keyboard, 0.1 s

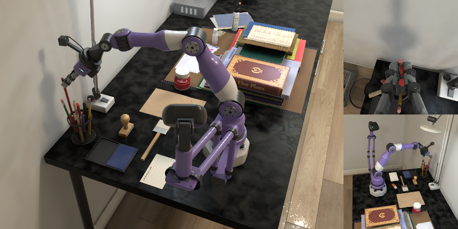R -329 722 976, -69 72 7, 13 2 99, 7. Camera 950, 0 66 75, 100 0 0

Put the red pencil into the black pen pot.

> d1 f13 s1 x7
